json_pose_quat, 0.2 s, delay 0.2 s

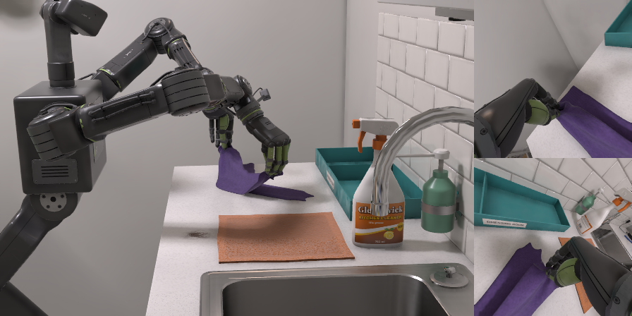R 554 -72 990, 3 4 -100, 76 -64 -1, 0, tips 15 36 124, 21 49 125, 4 47 124, -13 47 121, -28 49 109. L 440 220 990, 4 -2 -100, -41 -91 0, 0, tips 14 -38 125, 21 -52 126, 4 -52 126, -12 -47 122, -28 -49 109. Base. Camera 369 -1656 1438, 5 97 -25, 100 -6 -2
{"right": {"position": [0.554, -0.072, 0.990], "rotation": [0.013, -0.907, -0.421, -0.020], "gripper": 0.000, "thumb": [0.015, 0.036, 0.124], "index": [0.021, 0.049, 0.125], "middle": [0.004, 0.047, 0.124], "ring": [-0.013, 0.047, 0.121], "little": [-0.028, 0.049, 0.109]}, "left": {"position": [0.440, 0.220, 0.990], "rotation": [0.005, 0.978, -0.209, 0.024], "gripper": 0.000, "thumb": [0.014, -0.038, 0.125], "index": [0.021, -0.052, 0.126], "middle": [0.004, -0.052, 0.126], "ring": [-0.012, -0.047, 0.122], "little": [-0.028, -0.049, 0.109]}, "base": [0.000, 0.000, 0.000]}

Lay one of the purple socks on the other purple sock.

{"right": {"position": [0.600, -0.053, 0.952], "rotation": [0.012, -0.904, -0.427, -0.028], "thumb": [0.017, 0.052, 0.118], "index": [0.020, 0.038, 0.120], "middle": [0.004, 0.045, 0.123]}, "left": {"position": [0.481, 0.238, 0.951], "rotation": [0.004, 0.979, -0.204, 0.026], "thumb": [0.017, -0.060, 0.117], "index": [0.020, -0.039, 0.121], "middle": [0.005, -0.046, 0.123]}}
